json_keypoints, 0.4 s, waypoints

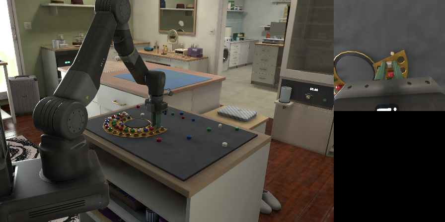R 485 299 30, 0 0 -100, 39 -92 0, 19. Base. Camera 40 -846 533, 38 86 -33, 92 -39 2
{"arm": {"points": [485.1, 298.8, 150.2, 477.5, 316.9, 30.2, 492.7, 280.9, 30.2]}, "base": [0.0, 0.0, 0.000]}

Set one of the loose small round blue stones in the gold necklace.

{"arm": {"points": [485.1, 299.9, 160.1, 477.6, 317.5, 40.0, 492.9, 281.4, 40.2]}, "base": [0.1, 0.4, -0.001]}
